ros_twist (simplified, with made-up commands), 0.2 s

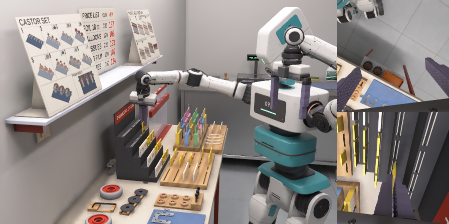R 558 -461 221, -10 -25 -96, 77 -63 8, 4. L 330 300 444, 0 0 -100, 0 100 0, 128. Base. Camera 1277 1258 807, -43 -86 -27, -89 45 -1

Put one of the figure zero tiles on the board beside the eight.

right_twist: {linear: {x: -0.006, y: 0.022, z: -0.022}, angular: {x: 0.00, y: 0.00, z: 0.00}}
right_gripper: {position: 0.000}
left_twist: {linear: {x: 0.000, y: 0.000, z: 0.000}, angular: {x: 0.00, y: 0.00, z: 0.00}}
left_gripper: {position: 0.128}
cmd_vel: {linear: {x: 0.000, y: 0.000}, angular: {z: 0.00}}
